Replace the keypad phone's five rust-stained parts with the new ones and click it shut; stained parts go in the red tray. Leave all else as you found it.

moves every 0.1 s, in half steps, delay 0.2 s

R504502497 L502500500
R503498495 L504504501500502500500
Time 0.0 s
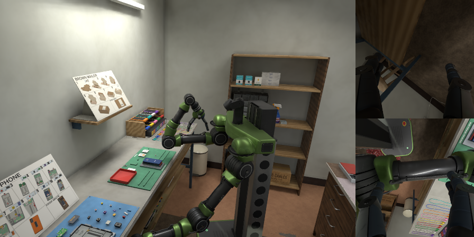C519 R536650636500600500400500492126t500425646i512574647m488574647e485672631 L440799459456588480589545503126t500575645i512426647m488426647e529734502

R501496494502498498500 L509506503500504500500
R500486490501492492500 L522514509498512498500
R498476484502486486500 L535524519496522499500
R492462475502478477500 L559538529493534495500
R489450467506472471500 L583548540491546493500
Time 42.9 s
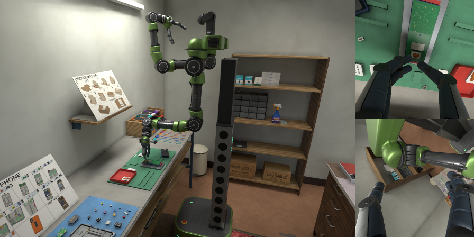C519 R498486704566571524438570466126t500425646i512574647m488574647e470542687 L442695614500600500481500402010t500514645i512487647m488487646e531629608

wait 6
L504506497
L506508497
L508512497
L509514494
L509516494
L509516494
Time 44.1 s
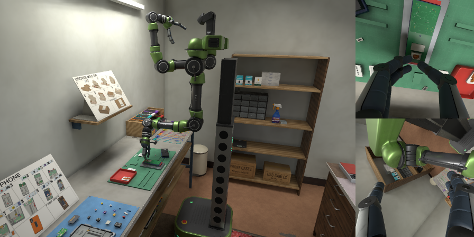C519 R498486704566571524438570466126t500425646i512574647m488574647e470542687 L442696614500600500481500402010t500514645i512487647m488487646e531629608

L506516497
L504514497
L502512498
hold
hold
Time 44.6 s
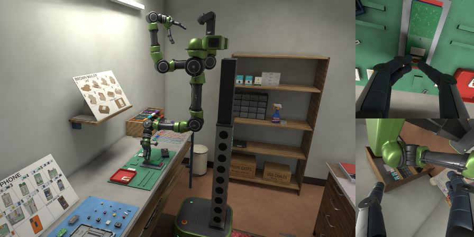C519 R498486704566571524438570466126t500425646i512574647m488574647e470542687 L443699613500600499481500402010t500514645i512487647m488487646e532629608

hold
Lt500496500i500504500m500504500
Li500505500
Lt500495500i500505500m500505500
Lt500501500i500506500m500505500
Li500501500m500505500
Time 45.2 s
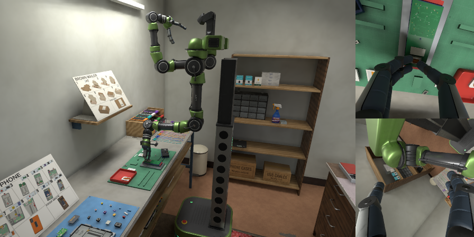C519 R498486704566571524438570466126t500425646i512574647m488574647e470542687 L443699613500600499481499402006t500512645i512489647m488489647e532629608

Lt500497499i500503499m500501500
Lt500493498i500504498m500501499
Lt500490496i500507497m500503497
Lt500489496m500504498
Lt500490496
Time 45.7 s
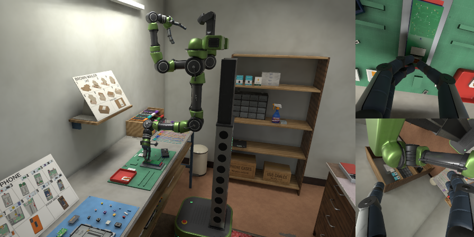C519 R498486705566571524438570466126t500425646i512574647m488574647e470543687 L443699613500600500481500402003t500513646i512490647m488494647e532629608

L502502498
L502498498
L502494498
L504490497
L504488497
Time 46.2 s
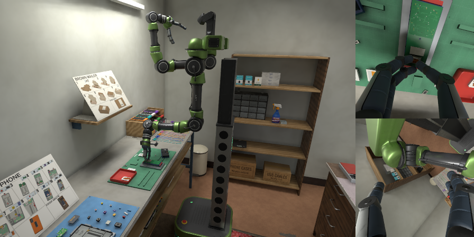C519 R498486704566571524438570466126t500425646i512574647m488574647e470543687 L443699613500600499481499402001t500511645i512488648m488498644e532629608

L504490497
L502494498
hold
hold
hold
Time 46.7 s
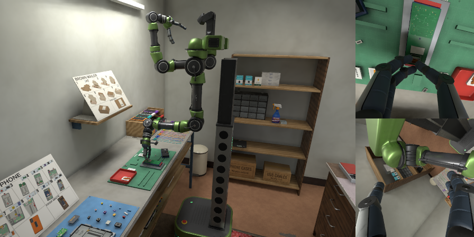C519 R498486705566571524438570466126t500425646i512574647m488574647e470542687 L444697613500600500481500402000t500509645i512487648m488498644e532629608

L498500488
L490500477
L478498453
L465498433
L453500410
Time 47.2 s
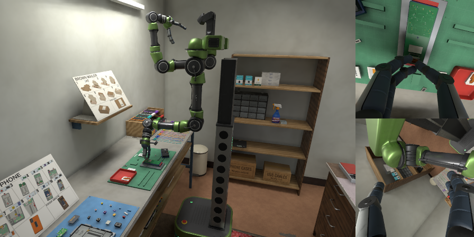C519 R498486705566571524438570466126t500425646i512574647m488574647e470542687 L443696612500600500481500402000t500509645i512487648m488498644e532629608

L445502395
L439502384
L439502382
L439508386
L445516393
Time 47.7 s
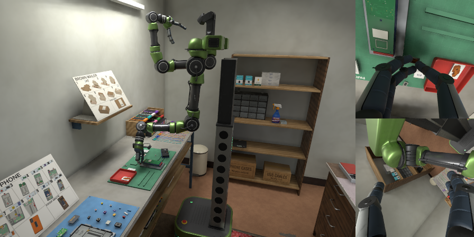C519 R498486704566571524438570466126t500425646i512574647m488574647e470542687 L432696593500600500481500402000t500509645i512487648m488498644e525629609

L456530412
L467540432
L481544458
L493540479
L498530490
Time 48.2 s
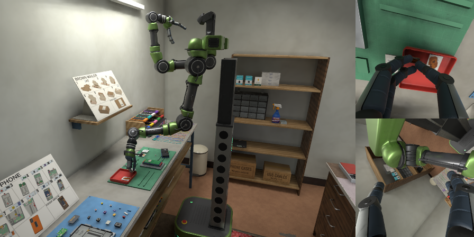C519 R498486704566571524438570466126t500425646i512574647m488574647e470542687 L422701575500600500481500402000t500509645i512487648m488498644e512628606

L501520496
Lt500496498i500508496m500497500
Lt500501500i500503498m500492502
Lt500505500i500499498m500489502
Lt500506501
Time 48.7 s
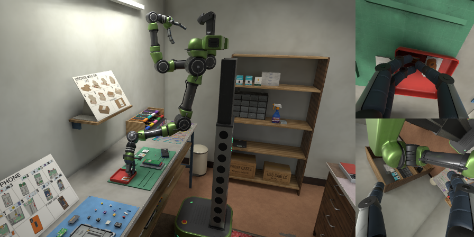C519 R498486705566571524438570466126t500425646i512574647m488574647e470542687 L422705574500600500481500402001t500509645i512487648m488496644e509627605

hold
hold
hold
L504500497
Lt500500499
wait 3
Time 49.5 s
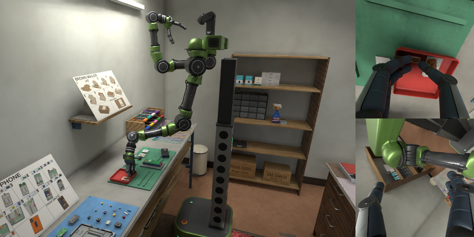C519 R498486704566571524438570466126t500425646i512574647m488574647e470542687 L422705574500600499481499402012t500516645i512486646m488486646e509627605

L502494498
L502484498t500505500i500494500m500494500
L507472503t500513500i500487500m500487500
L514462512
L531458530502502500500
L548458549502504500500m500496500
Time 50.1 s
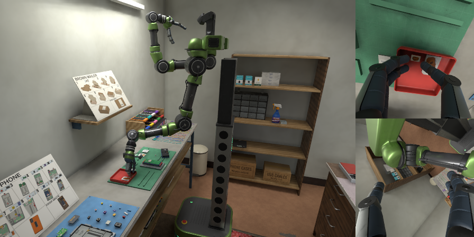C519 R498486704566571524438570466126t500425646i512574647m488574647e470542687 L422702574500600499481499402027t500523645i512479646m488479646e510628605

L565470567502506500500
L576482581500508500500
L583492588500508500500
L587498590500508500500
L587502590502508500500
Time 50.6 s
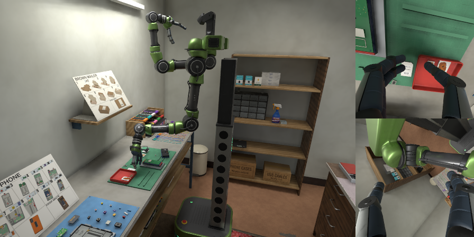C519 R498486705566571524438570466126t500425646i512574647m488574647e470543687 L432695586500600500478500403038t500528645i512473646m488473647e522629608

L585502588502508500500
L578504581
L568504570502506498500
L548506549
L531508532
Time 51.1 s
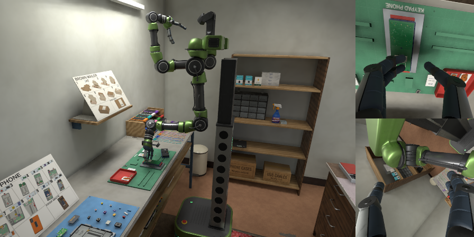C519 R498486704566571524438570466126t500425646i512574647m488574647e470543687 L449695605499600499473499404038t500528645i512473646m488473647e540629607

L516508514502502500500
hold
L504504499
hold
hold
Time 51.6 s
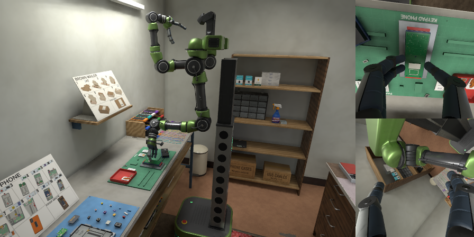C519 R498486704566571524438570466126t500425646i512574647m488574647e470543687 L454696610500600500471500404038t500528645i512473646m488473647e544628605

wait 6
L502506498
L502510498
L502514498
L502518498
L501520496
L501520496
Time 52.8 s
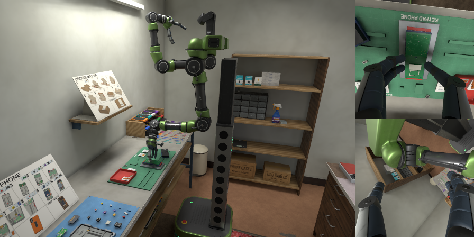C519 R498486704566571524438570466126t500425646i512574647m488574647e470542687 L454697611500600500471500404038t500528645i512473646m488473647e544628605

L501516496
hold
L502506498
hold
Lt500497500i500503500m500504500
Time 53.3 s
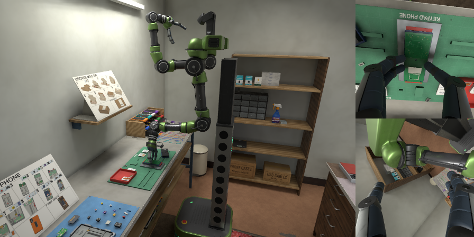C519 R498486704566571524438570466126t500425646i512574647m488574647e470542687 L454700610500600500471500404038t500528645i512473646m488473647e543628605

Li500504500m500505500
Lt500496500i500504500m500505500
Lt500497501i500504501m500505500
Lt500501500i500504500m500505500
Lt500501500i500505500m500505500
Lt500496499i500502499m500503499
Lt500491498i500506498m500506498
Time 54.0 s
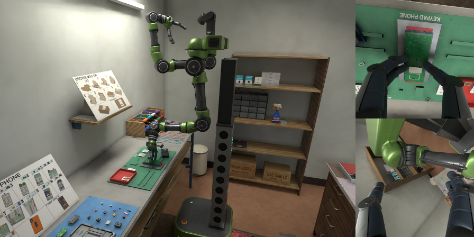C519 R498486704566571524438570466126t500425646i512574647m488574647e470542687 L454700611500600500471500404032t500526646i512477647m488477647e543628605

Lt500486496i500509497m500509497
Lt500485496i500510497m500510497
hold
L501502496t500486496
L501500496
L501496496
L501492496
L502488498
L502488498
L502492498
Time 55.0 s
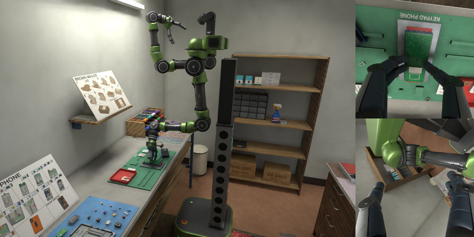C519 R498486705566571524438570466126t500425646i512574647m488574647e470542687 L454700611500600500471500404032t500526645i512477647m488477647e544628605

hold
L502498498
hold
hold
hold
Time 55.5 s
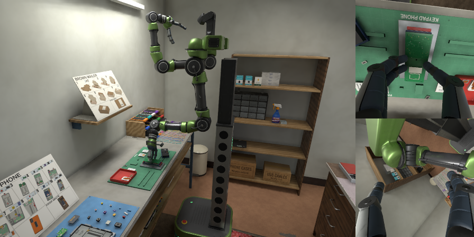C519 R498486704566571524438570466126t500425646i512574647m488574647e470542687 L454698611500600500471500404032t500526645i512477647m488477647e544628605

L502500488
L501500478
L499500458
L498500438
L497500417
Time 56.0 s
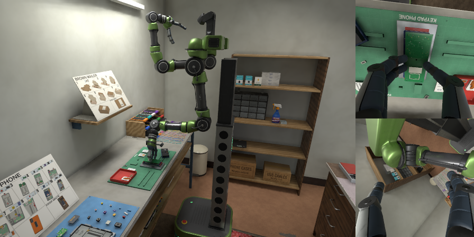C519 R498486704566571524438570466126t500425646i512574647m488574647e470542687 L454697610500600500471500404032t500526645i512477647m488477647e544628605

L497502403
L498508399
L499516403500500500500
L499528417
L498536438
